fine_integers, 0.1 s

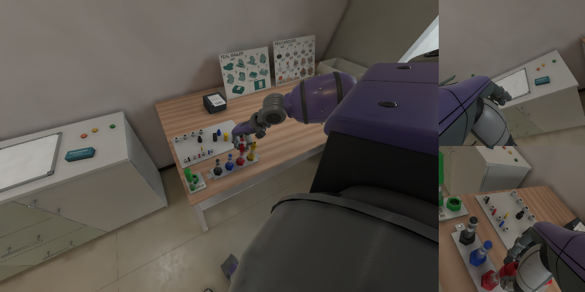R 309 -394 109, -17 -3 -99, 97 15 -17, 16, tips 16 30 124, 24 61 126, 6 60 126, -10 42 56. L 447 265 445, 0 0 -100, -100 0 0, 96, tips 15 12 123, 21 -106 124, 4 -106 125, -13 -107 122. Base. Head -45 50. Camera 103 -54 577, 45 -45 -77, -71 -71 0
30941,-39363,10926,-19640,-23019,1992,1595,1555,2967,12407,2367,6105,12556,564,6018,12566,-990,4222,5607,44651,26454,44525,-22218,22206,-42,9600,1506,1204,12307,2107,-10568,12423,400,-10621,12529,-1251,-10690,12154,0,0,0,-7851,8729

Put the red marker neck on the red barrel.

30637,-39424,10718,-19780,-23185,1628,120,1653,4921,11802,2198,5107,12236,543,5037,12155,-985,4145,5651,44651,26455,44522,-22218,22207,-41,9600,1506,1204,12307,2107,-10568,12423,400,-10621,12530,-1251,-10690,12154,1,0,1,-7848,8729
